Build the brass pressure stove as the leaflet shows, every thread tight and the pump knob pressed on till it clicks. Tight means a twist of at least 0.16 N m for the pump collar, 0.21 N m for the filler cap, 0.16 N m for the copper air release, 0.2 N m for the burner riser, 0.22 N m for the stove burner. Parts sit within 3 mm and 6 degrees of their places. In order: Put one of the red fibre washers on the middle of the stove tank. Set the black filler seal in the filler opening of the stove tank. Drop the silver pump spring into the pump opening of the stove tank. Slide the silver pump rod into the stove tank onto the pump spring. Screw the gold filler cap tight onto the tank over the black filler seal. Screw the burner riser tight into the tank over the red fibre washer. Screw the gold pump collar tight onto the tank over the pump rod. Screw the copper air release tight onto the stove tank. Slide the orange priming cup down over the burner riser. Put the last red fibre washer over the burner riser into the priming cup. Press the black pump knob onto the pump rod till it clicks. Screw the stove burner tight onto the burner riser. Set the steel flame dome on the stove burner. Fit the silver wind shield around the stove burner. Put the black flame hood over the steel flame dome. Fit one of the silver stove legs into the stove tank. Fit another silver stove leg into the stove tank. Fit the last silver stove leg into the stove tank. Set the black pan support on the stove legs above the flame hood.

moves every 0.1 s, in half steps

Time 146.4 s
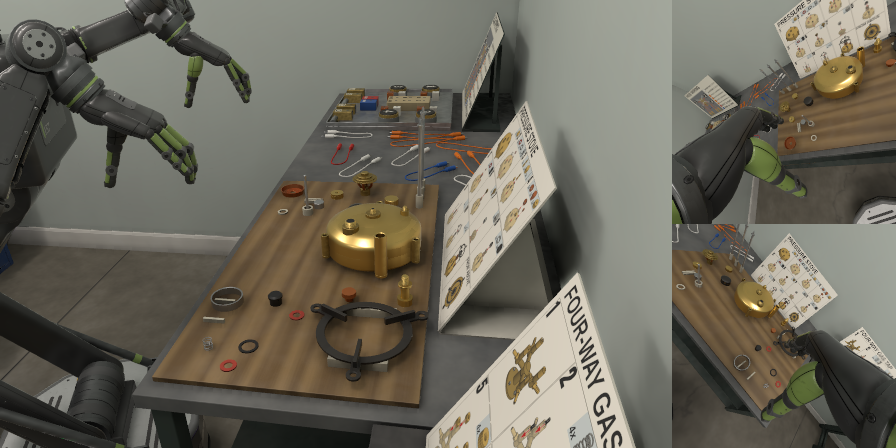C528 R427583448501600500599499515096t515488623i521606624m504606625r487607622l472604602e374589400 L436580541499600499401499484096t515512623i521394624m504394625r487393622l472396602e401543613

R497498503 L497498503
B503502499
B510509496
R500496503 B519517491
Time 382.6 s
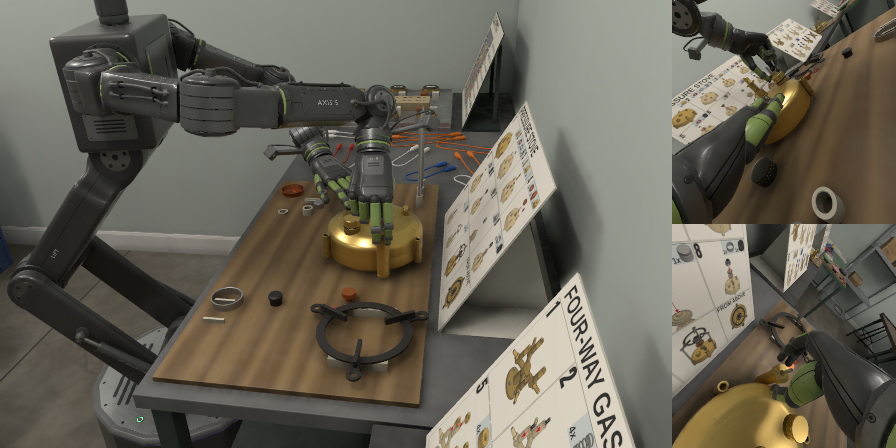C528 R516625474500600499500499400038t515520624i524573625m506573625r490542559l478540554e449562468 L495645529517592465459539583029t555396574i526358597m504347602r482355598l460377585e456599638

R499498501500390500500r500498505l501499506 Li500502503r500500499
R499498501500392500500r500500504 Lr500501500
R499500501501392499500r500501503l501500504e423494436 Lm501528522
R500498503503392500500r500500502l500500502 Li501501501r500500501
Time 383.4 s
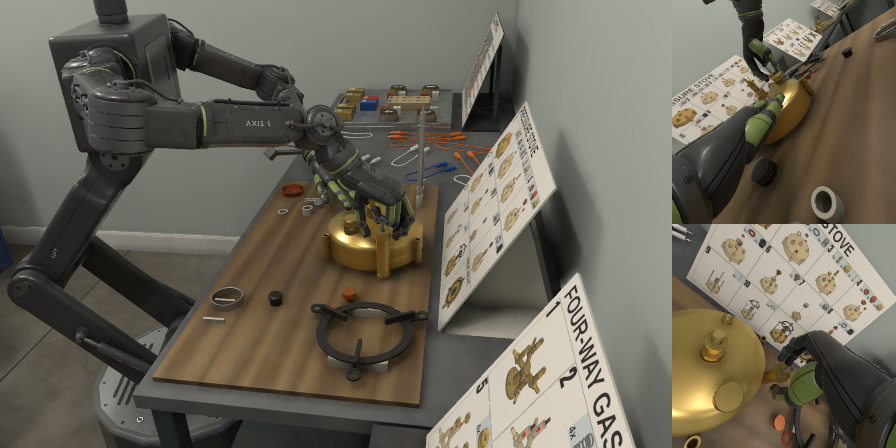C528 R514625474500600499600500493038t515520624i523573625m506573625r490540566l479539559e423560446 L495645529517592465459538582030t555396574i527356597m504346601r482355597l460377585e456599638

R501498499501430499500 Li500501501r501502502
R501498499501432499500 Li500504504r501503502
R501498499500432500500 Li500501500r500502501
R500498500500430500500 Lr500500499
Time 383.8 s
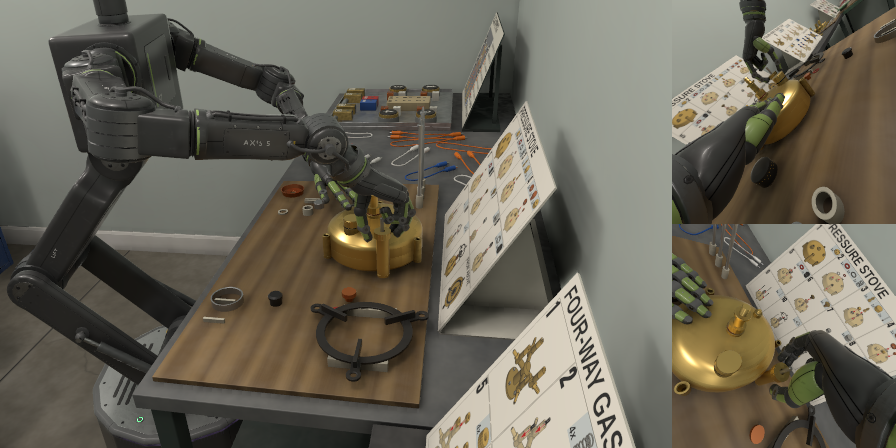C528 R515625473500600500591500543038t515520624i523573625m506573625r490540566l479539559e422562445 L495645529517592465459539582029t555396574i527358599m504347602r483356598l460377585e456599638

R501498501500424500500e529538518 Lr500499500
R500498503500418500500e541546526 Li500500498
R499500501500412500500 Li500500498
R500498503500406500500 Li500500498r500501500
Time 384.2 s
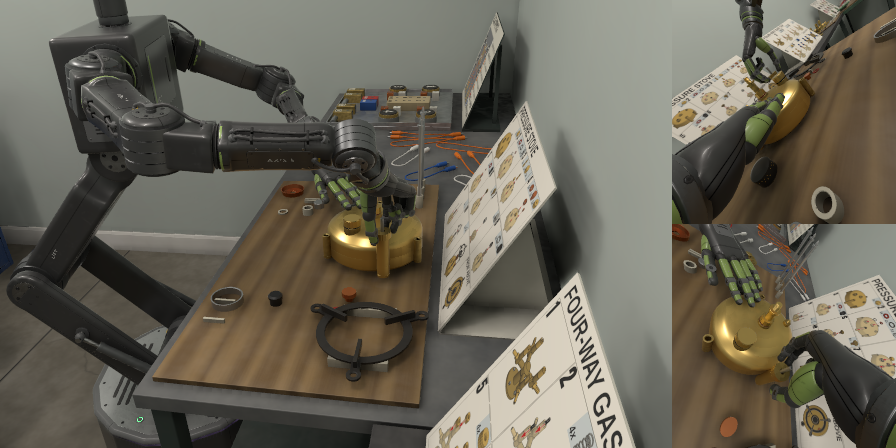C528 R515625472500600500549500587038t515520624i523573625m506573625r490540566l479539559e431570451 L495645529517592465459539582029t555396574i527357598m504347602r482355598l460377585e456599639

R500498503500426500500 Li500500497
R500500503500464500500
R499498501 Li499502499m501528522
Li500499498
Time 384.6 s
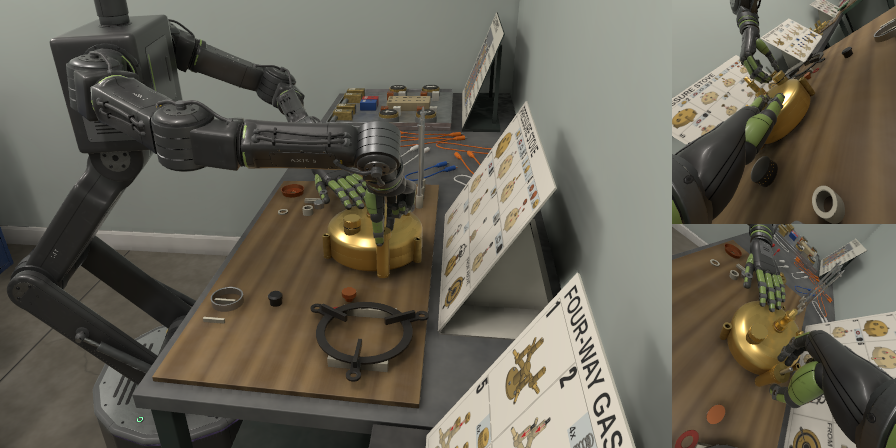C528 R515625472500600501526499597038t515520624i523573625m506573625r490540566l479539559e440571458 L495645529517592465459539583029t555396574i527358596m505346601r482355597l460377585e456599639

Rt500502500 Li500499500
R500498500t500512500i500489500m500489500 Li500498500
Rt500512500 Li500500502
R499498501t500507500i500492500m500493500
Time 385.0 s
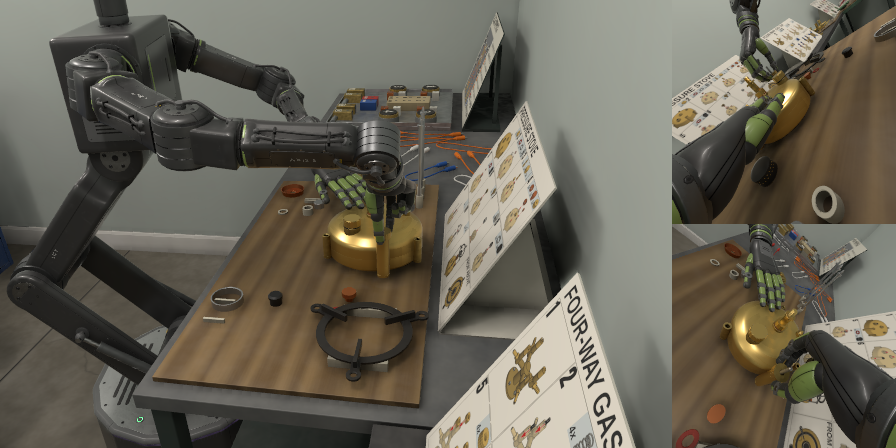C528 R515625472500600501526499596026t515526625i524566626m506567626r490540566l479539559e440571458 L495645529517592465459539582030t555396574i527356595m505346601r482355597l460377585e456599639

Rt500506498i499501499m500500499
Rt501516495i499498498m500497497r500500497l500500497 Lm500529522r500500501
Rt502523492i499493497m499492496l501500497
R499498501500526500500t502521493i499491498r500500497
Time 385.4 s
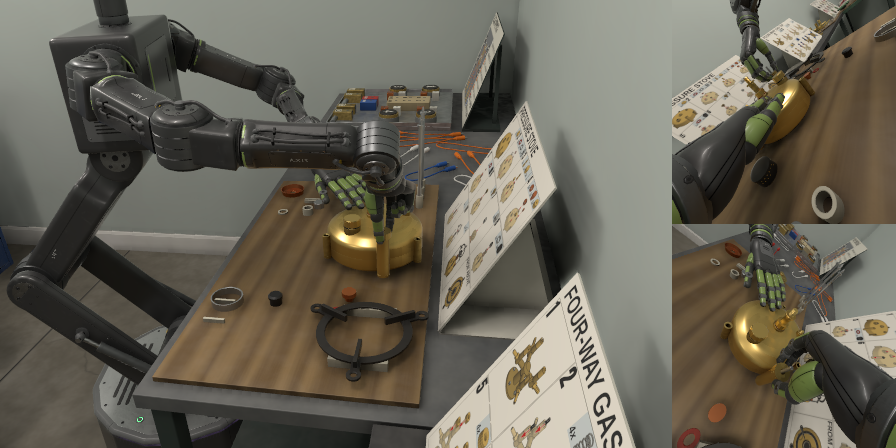C528 R515625472500600500528500596024t515529624i524567625m506567625r490540563l479539557e440571458 L495645529517592465459539582030t555396574i527356596m504346601r482355597l460377585e456599639

R500498503500566500500t502521493i499489497m500488496r500500497l501501498
R499498501500588500500r500500497l500500498 Lr500500499
R499498501501586499500m500489496r500500497l500500498 Li500501501
R499498501500582500500r500500497l500500498 Lr500501500
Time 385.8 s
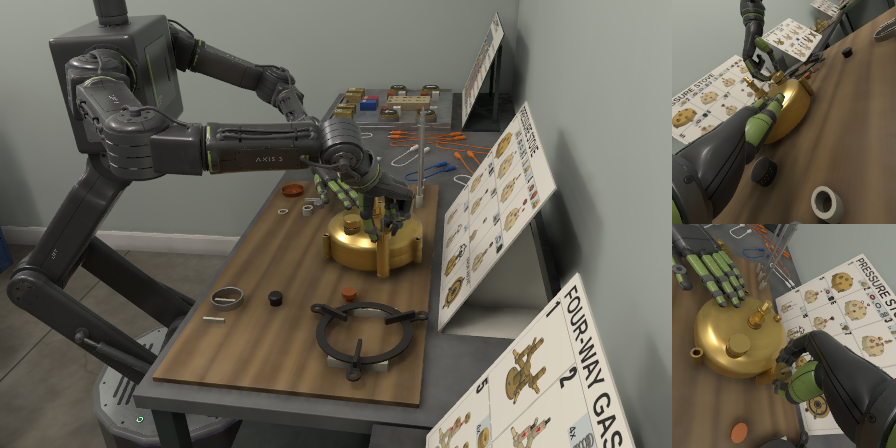C528 R514625473500600500578500563023t515529624i525567625m507567625r491540560l479540554e426570448 L495645529517592466459538582030t555396574i527356597m504346601r482355596l460377585e456599639

R499498501500578500500e463474478
R500498503500576500500t503521493r500501498l500501498 Lr500500501
R500498503500574500500 Lr500500501
R499498501500576500500
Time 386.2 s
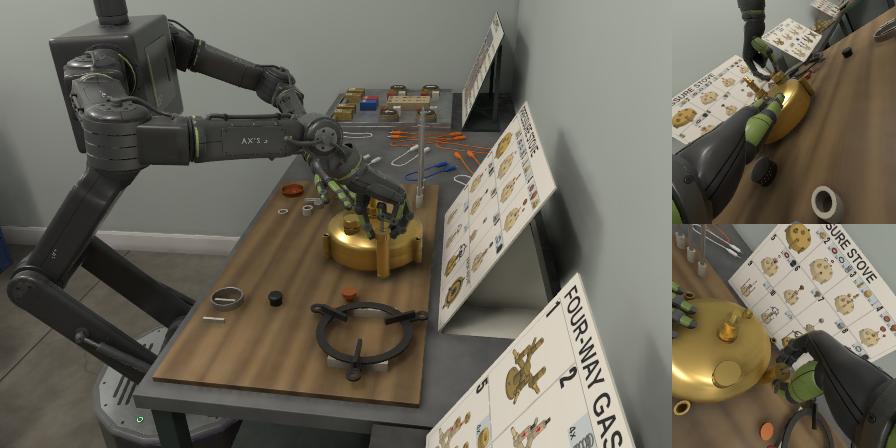C528 R514625473500600500599500512023t515529624i524567625m506567625r491541558l479541552e421566445 L495645529517592466459538583030t555396574i527356597m504346601r482355597l460377585e456599639

R501498501500580500500r499501499l500501499
R501498501500584500500
R501498501500594500500 Lm501528522
R501498501500606500500r500501499
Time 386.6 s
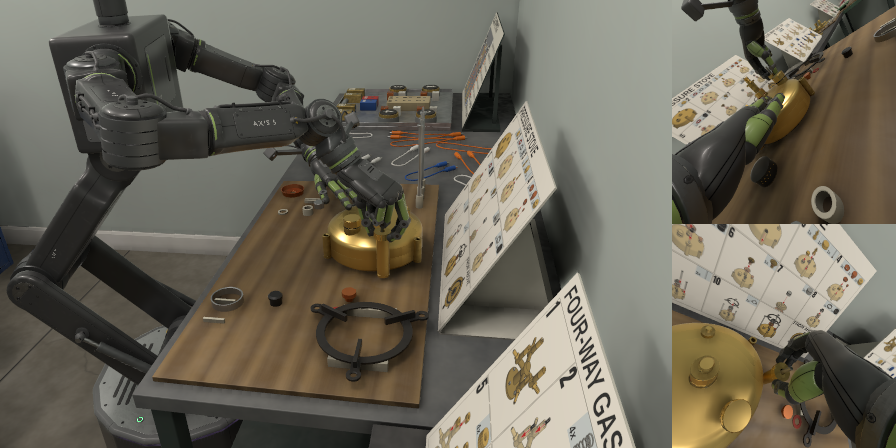C528 R515625474500600500591500458023t515529624i525566625m506567625r490541557l478542551e425566447 L495645529517592466459538583030t555396574i527356597m504346601r482355597l460377585e456599639

R500498500500610500500
R501498499499612501500
R501498499499614501500 Li500501501r500501501
R499498499499612501500
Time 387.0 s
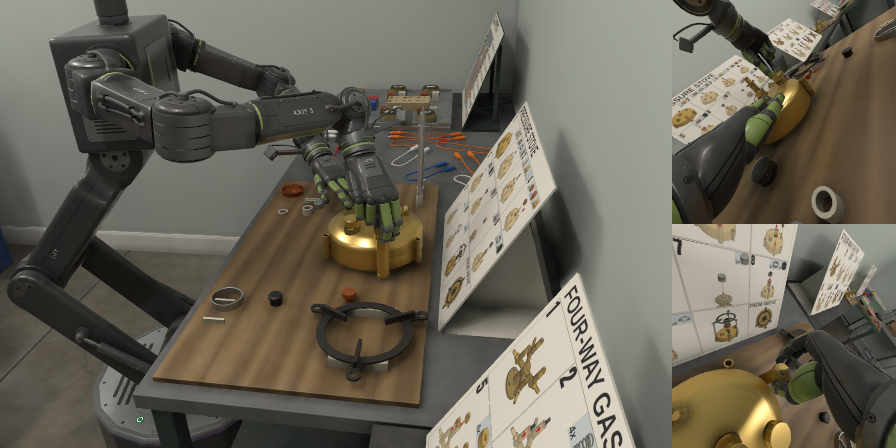C528 R516625474501600500522500402023t515528624i524566625m506566625r490542556l478542551e441568458 L495645529517592465459538583030t555396574i527357597m504346601r482355597l460377585e456599638

R499498499499612501500e570512578
R499498499500610503500
R499498499500604503500e559502584
R497498500500596503500e549492584
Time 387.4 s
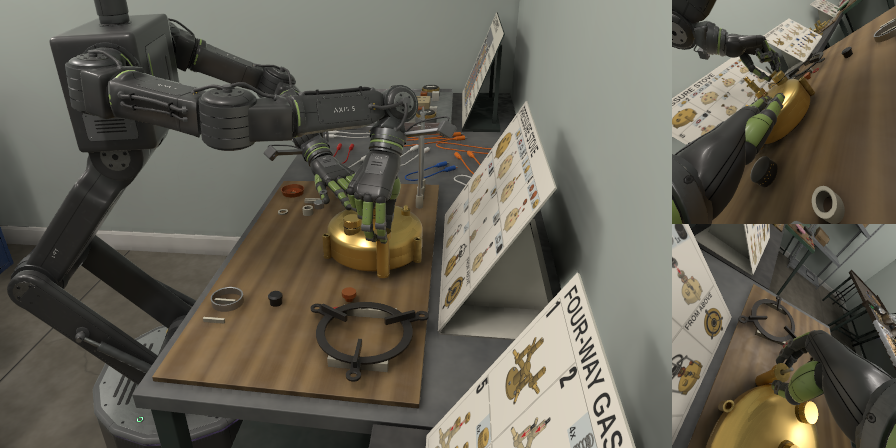C528 R516625474500600499447499415023t514528624i524566625m506566625r490542556l478542551e454570475 L495645529517592465459539582030t555396574i527357597m505346601r482355597l460377585e456599638

R497498500500574500500e536486567
R497498500500538500500
Rt504523493i498491498r500501499 Lm500527522
hold
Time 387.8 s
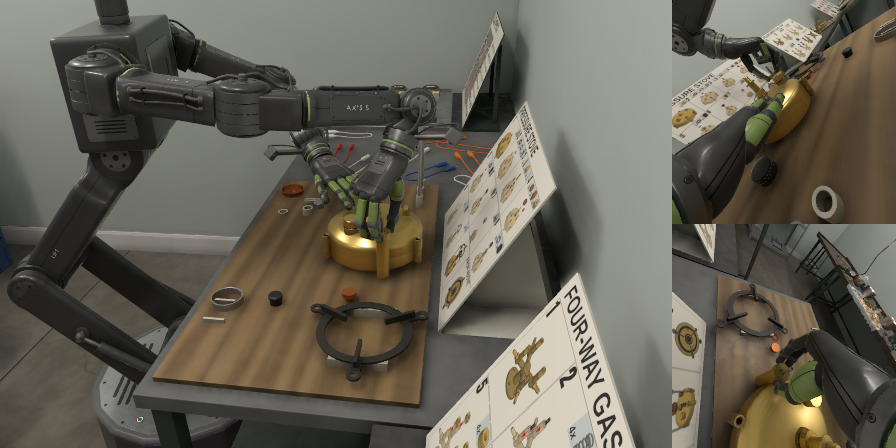C528 R517625473500600499427499431023t515528624i524566625m506566625r490542556l478542551e459569484 L495645529517592465459538583030t555396574i527357597m505346601r482355597l460377585e456599638

R497498500500500500500
Li500501502
hold
R499498499500498500500t501513496i499494498m500495498 Lr500501502
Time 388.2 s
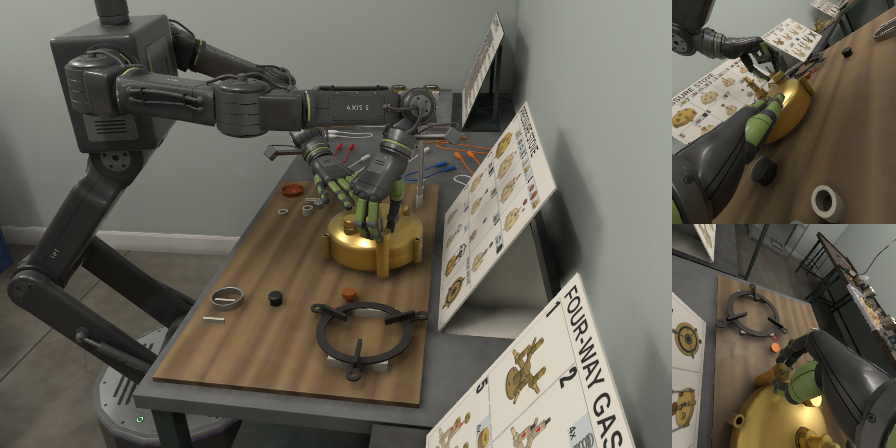C528 R516625474500600499427499431023t516528624i524566625m506566625r490543556l478542551e459569484 L495645529517592466459538583030t555396574i527356597m505346601r482355597l460377585e456599639

R499498499500492500500t500501500i500499500m500499500 Li500500501m500528523
R499500499500474500500t500498500i500502500m500502500 Li500501501
R499500499501442501500t500497500i500504500m500504500 Lm500529523r500501501
R499500499501418501500t500494500i500507500m500507500r500499502l500499501 Li500502502m500528522r500501501
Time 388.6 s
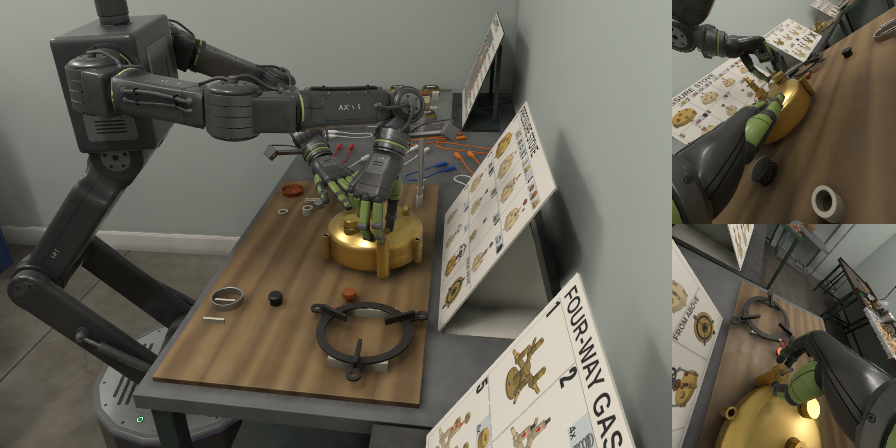C528 R516625473500600499451499413031t516524625i524569625m506569625r490543556l478542551e456568478 L495645529517592465459539583029t555396574i527357598m504346602r482355598l460377585e456599639

R497498500500404500500t499495499i500505500m500505500r500499504e450480424 Li500501500m500528522r500502501
R499498501500396500500r500498507l500498505 Lm500528522r499500500
R500498503500392500500t499499500l500499504 Lr500500499
R500500503500392500500t500501500r500500503 Li500499498
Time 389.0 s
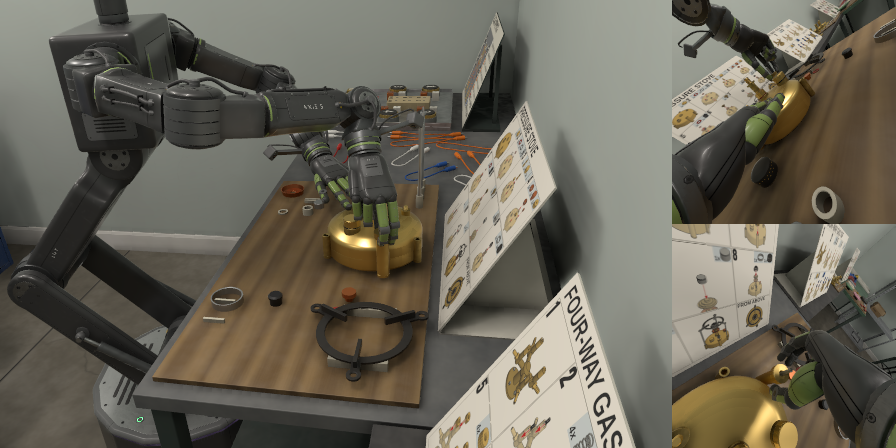C528 R516626474500600499526499404039t515520624i524573625m506573625r490540563l478540556e444565462 L495645529517592465459539582029t555396574i526358599m504347603r482356599l460377585e456599638

R500498503503392500500r500500502l501500502e427490432 Lm501527521r500500498
R499498501503392500500t500501500r500500502 Li500499498r500499498
R499498501501392499500r500500502l500500502 Li500499497r500499497
R500496503501394499500r500500502l500500502e434498457 Li501499497r500499497
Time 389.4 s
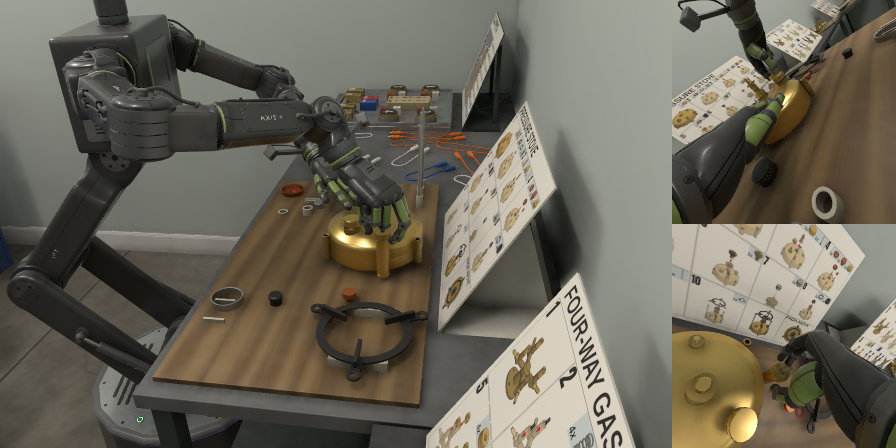C528 R515626474500600500588500453037t515521624i524573625m506573625r490541565l478540558e429564449 L495645529517592465459539582029t555396574i526357598m504347602r482356599l460377585e456599639

R500498503501406499500e453492472 Li501498496m501527520r500498496
R501498501501418499500 Li501498495m501526520r500497494
R501498499501426499500 Li501497494r500497493
R501498499500428500500 Li501497493r500497494
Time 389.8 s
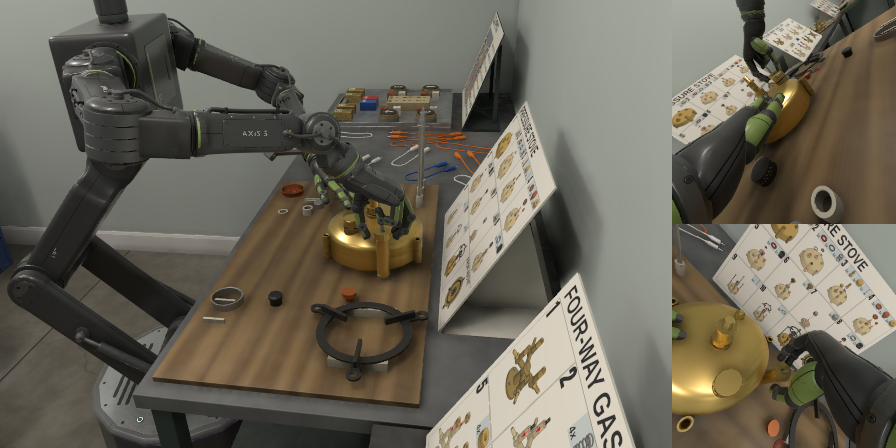C528 R514626473500600500599500511037t515521624i524573625m506573625r490541566l478540559e421563445 L495645529517592466459538583030t555396574i527355594m504346601r482354594l460377585e456599638

R501498499500430500500 Li499500500r500501501
R501498501500430500500 Li499502504m501528522r500504506
R501496501501426499500 Li499502504r500504506
R501496501501420499500e537540522 Li500501503m501528523r500501503
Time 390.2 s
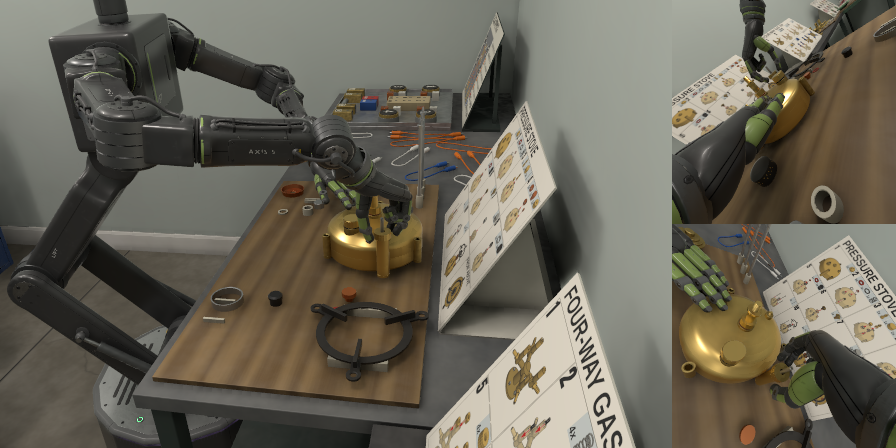C528 R515625473500600500579500561037t515521624i524573625m506573625r490541566l478540559e424566446 L495645529517592466459538583030t555396574i527356595m504346601r482355597l460377585e456599638

R501498501500416500500
R499502501500408500500 Li500501501m501529523r500500501
R500498503500412500500 Li500501500
R500500503500446500500 Li500501501r501502502
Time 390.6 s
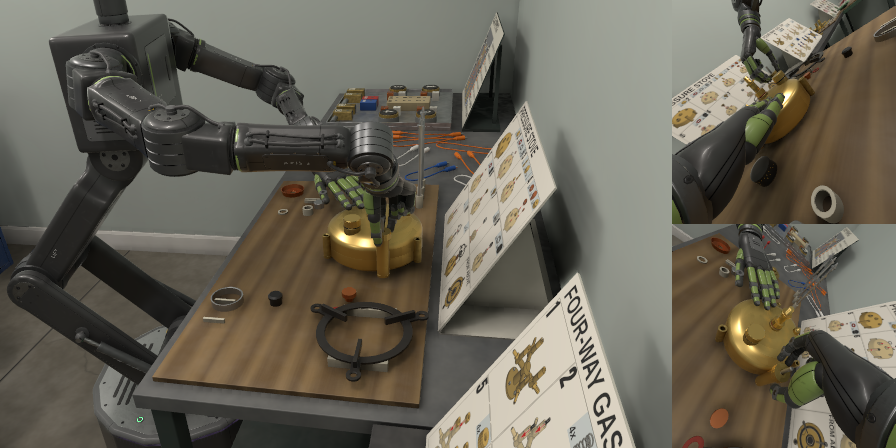C528 R515626472500600501535499594037t515521624i524573625m506573625r490541566l478540559e437572456 L495645529517592465459538582030t555396574i527356597m505346601r482354597l460377585e456599639

Li500500499r501503503
Li500501500
Li500500499r500500499
R499498501 Li500499498m500529522r500500499
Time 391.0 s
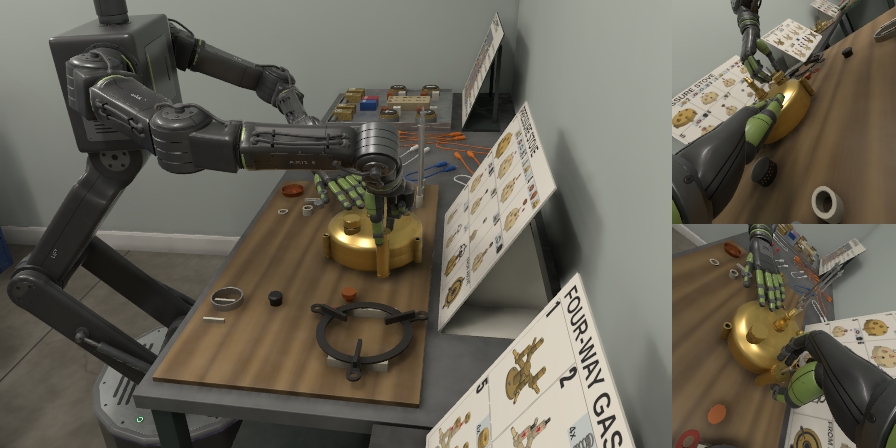C528 R515626472500600501527499596037t515521624i524573625m506573625r490541566l478540559e440572458 L495645529517592465459539582029t555396574i527357598m504346602r483355597l460377585e456599639

Li500499498
R499498501t500511500i499489500m500489500 Li500499497
R497498500 Li500499497
Rt500508500i500492500m500493500 Li500499496
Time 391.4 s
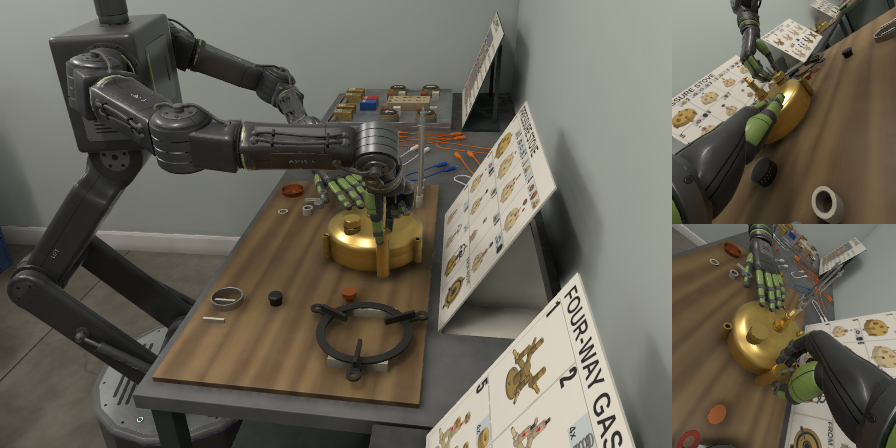C528 R515625472500600501527499596025t515526625i524566626m506567626r490541566l478540559e440572458 L495645529517592465459539582029t555396574i527357597m504347602r483355597l460377585e456599639

Rt501505498i500501499m500500499 Li500498495r500500501
Rt502514495i499497498m500497497r500500497l501500498 Li500498495
Rt502521493i498493497m500492496 Li500501501m500528522
R499498501500524500500t502519494r500500497l501500497 Li500500502
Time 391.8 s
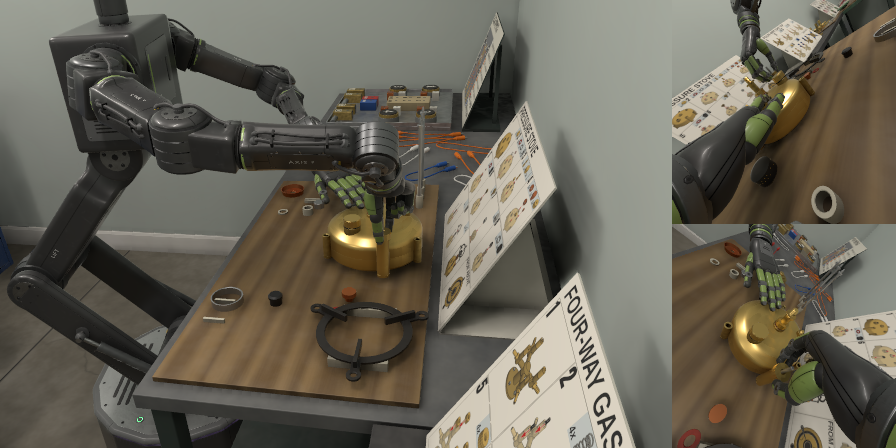C528 R515626472500600501527499596024t515528624i524567625m506568625r490541564l479540557e440572458 L495645529517592465459539582030t555396574i527355593m504346601r483355597l460377585e456599639

R499498501500564500500t502520494i499490497m499489496r500500497
R499496501500588500500l500500498e423484442 Li500501502
R499496501500588500500r500500497l500500498
R500498500500584500500r500500497l500500498 Lm501528522
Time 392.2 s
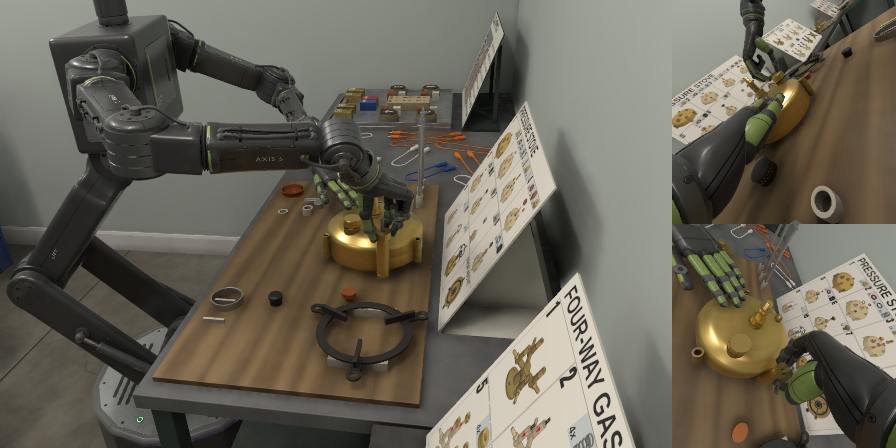C528 R514626473500600500573500569023t515529624i524566625m505567624r490540561l479540555e426570448 L495645529517592465459539582030t555396574i527356596m504346601r482355597l460377585e456599639

R500498500499580499500 Lr500501501
R500498500499576499500r500501497l500501498
R500498500501574499500
R500498500501576499500
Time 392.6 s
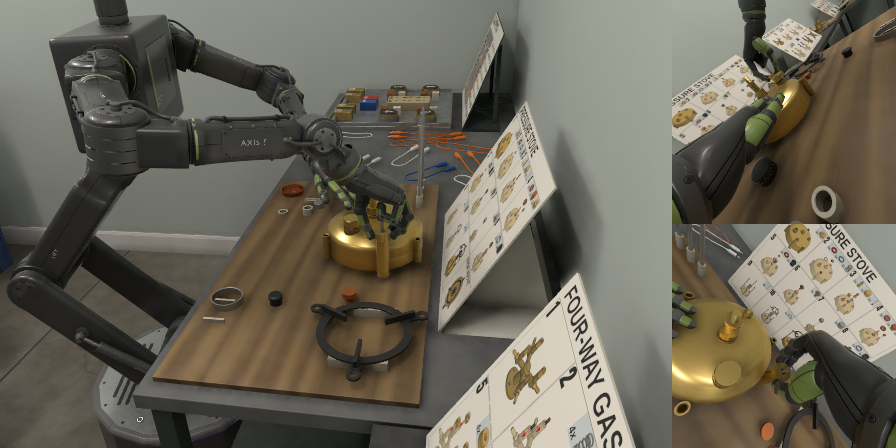C528 R514626473500600500599500512023t515529624i524566625m505567624r491541557l479541552e420567445 L495645529517592466459538583030t555396574i527356596m504346601r482355597l460377585e456599639

R500498500500578500500r499501499l500501499
R500498500500584500500
R500498500500594500500 Li500501501
R500498500500604500500r500501499
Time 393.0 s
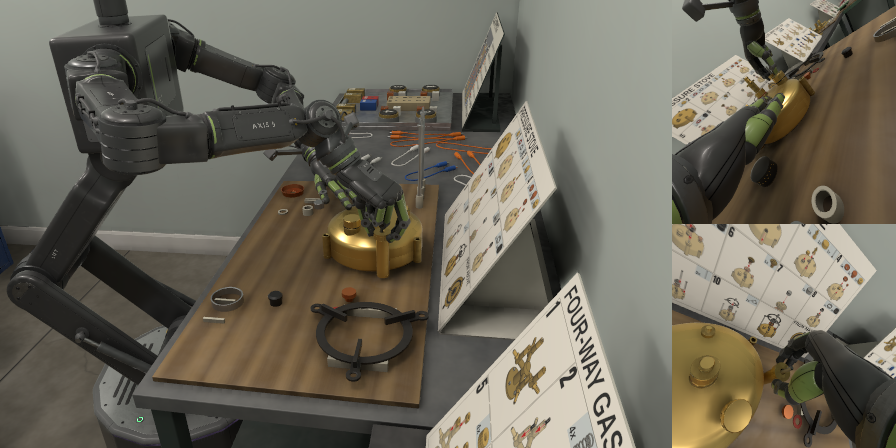C528 R515626474501600500586500449023t516529624i524566625m505567624r490542556l478541551e425568447 L495645529517592465459538583030t555396574i527356597m504346601r482355597l460377585e456599639

R500498500499610501500
R501498499499612501500e581504559
R500498500499612501500
R499496499499612501500 Lr499501501
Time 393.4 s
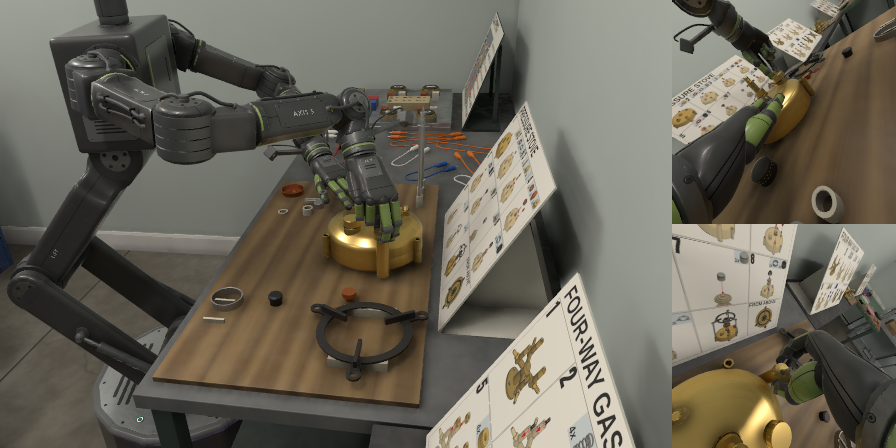C528 R516626474500600500521500402023t516528624i524566625m505566624r490543556l478541551e441569459 L495645529517592465459538583030t555396574i527357597m505346601r482355597l460377585e456599638

R499498499499610501500 Lm500527522
R499498499499610501500e566502583
R496498499499600501500e558488579
R497498500499590501500
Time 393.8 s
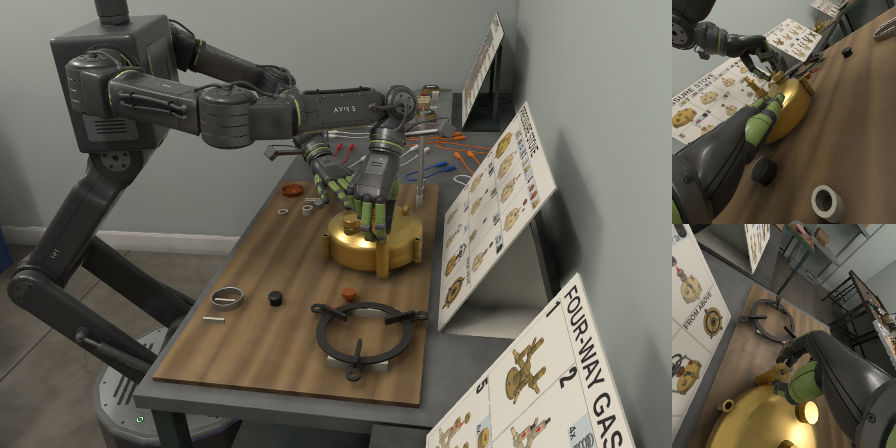C528 R516626474500600500447499415023t515528624i524566625m505566624r490543556l478541551e454570475 L495645529517592465459539583030t555396574i527356596m504346601r482355597l460377585e456599638

R497496500500574500500t501521493m501492497e538492569 Li500501502
R496498499500540500500 Lr500502502
Lm500528523
R497498500500500500500 Li500502502
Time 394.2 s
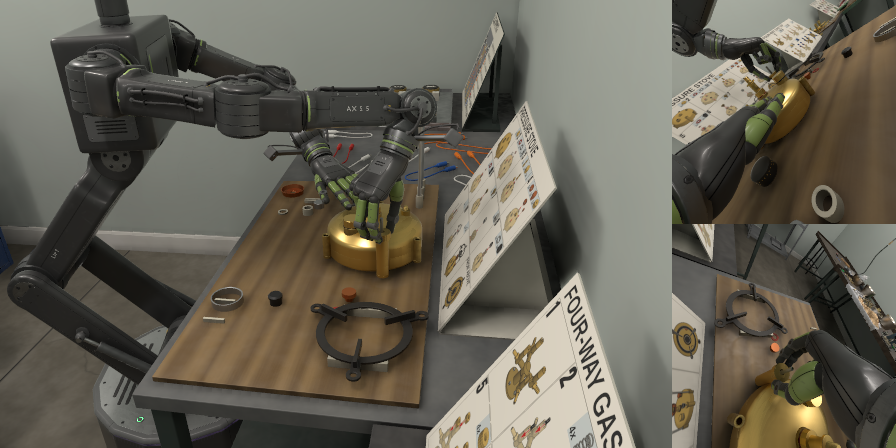C528 R516626473499600500427499432023t515528624i524566625m507566624r490543556l478541551e459569484 L495645529517592465459539583030t555396574i527356597m505346601r482355597l460377585e456599639

Li500503503m500528522
Li500502502
R497498500500496500500t500513497i499494499m500495499 Li500501500m500528522
R497498500500492500500t500502500i500499500m500499500 Lm500528522
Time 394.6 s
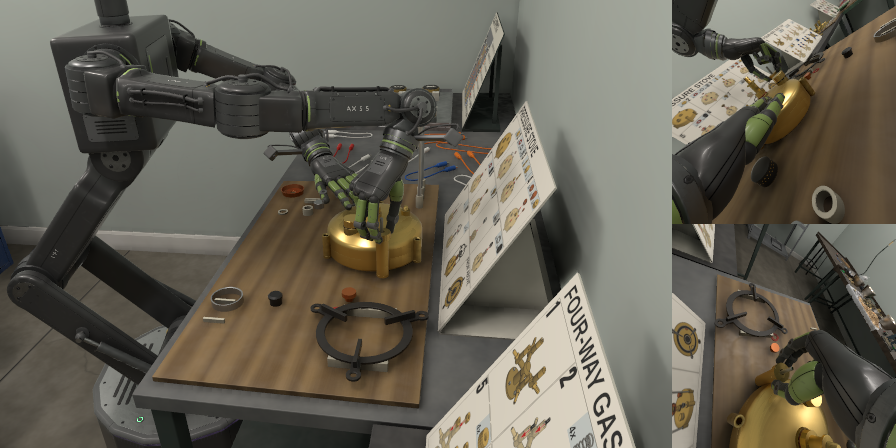C528 R516626473499600499428499431024t515527624i525566625m507566625r490543556l478541551e459569484 L495645529517592465459539582029t555396574i527357597m505346602r482356598l460377585e456599639

R499498499500474500500t500498500i500502500m500502500
R500498500500442500500t500497500i500504500m500504500 Li500502502r501501502
R500498500501414499500t499496500i500505500m500505500
R499500499501400499500i500502500m500503500e449480419 Lr501501501
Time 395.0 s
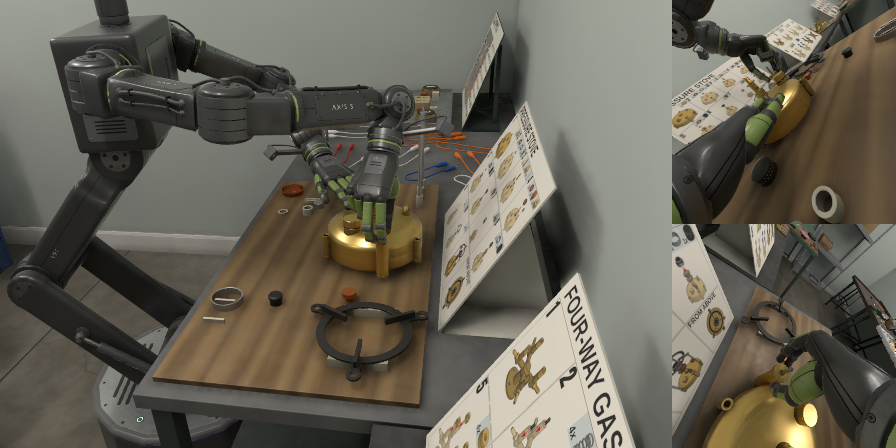C528 R516625474500600499458499409032t515524624i525570625m507570625r490543556l478541551e454568474 L495645529517592465459539582029t555396574i527358597m504346602r482355598l460377585e456599639

R497500500500394500500t500497500i500501500r500498502l500499502 Li500501502r501500500
R499500501501392501500i499501500m500501500r500498506l500499503 Lm500528521
R500500503501392501500t500499500r500500505l501497504e432486429 Lr500501501
R501498501500392500500i499502501r500500503l501499505 Li500500501m500527521r500501501
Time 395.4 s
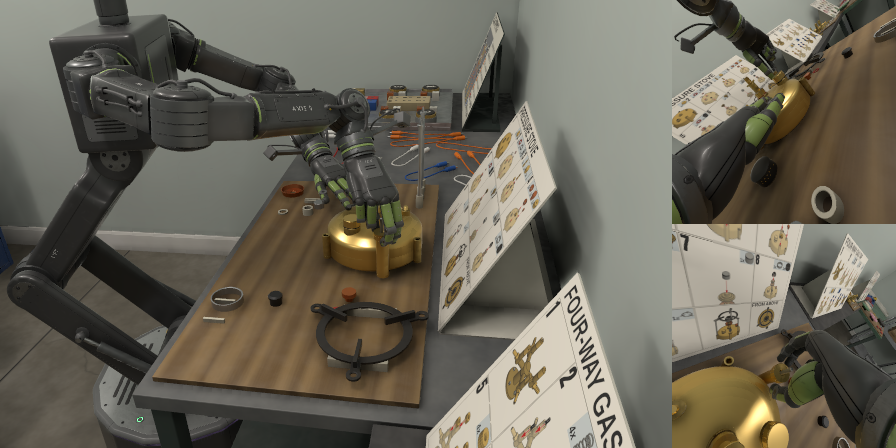C528 R515626474500600500545500411036t515521624i524572625m507572625r490541561l479539555e441564458 L495645529517592465459539582029t555396574i527357597m504347602r483355598l460377585e456599639

R499498501501392499500r500500502
R499498501501392499500i500501500m500501500r500500502l500500503 Li499500500r500501501
R499496501501394499500r500500502e434496457 Li499503503
R501496501501406499500r500500502l500500502 Li499504504
